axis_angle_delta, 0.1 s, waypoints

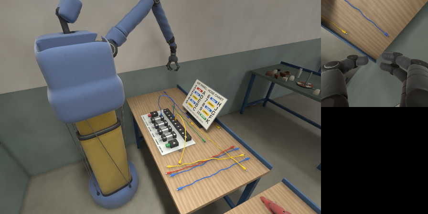R 217 -982 1138, -2 0 -100, 91 41 -2, 29, tips 0 -27 158, 15 25 160, -15 25 160. Base. Camera -1199 85 1847, 70 -43 -57, -54 -84 -2

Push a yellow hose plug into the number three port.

position: -5.4 -0.9 -4.9; rotation: 0.02 0.01 1.00 41.1; gripper: 3.0; thumb: 0.0 -0.1 0.0; index: 0.0 0.0 0.0; middle: 0.0 0.0 0.0
base: 0.0 0.0 0.0
